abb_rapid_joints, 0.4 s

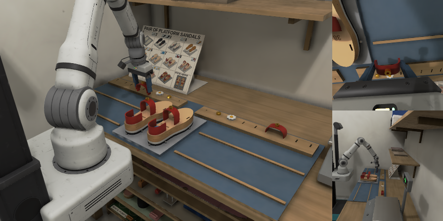R joints -24 34 108 -5 32 32, 553 209 858, 12 0 -99, 5 100 1, 69. Torso joints 465. Base. Camera -320 -633 1390, 68 56 -48, 62 -78 -3
MoveAbsJ [-24.2,33.5,108.4,-5.5,31.7,31.5], vmax, fine, tool0;
g_MoveTo 69.5;
Set_torso [465.2];
Set_base [0.0,0.0,0.0];

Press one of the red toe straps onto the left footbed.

MoveAbsJ [-15.7,26.6,120.9,-4.8,26.0,22.8], vmax, fine, tool0;
g_MoveTo 59.7;
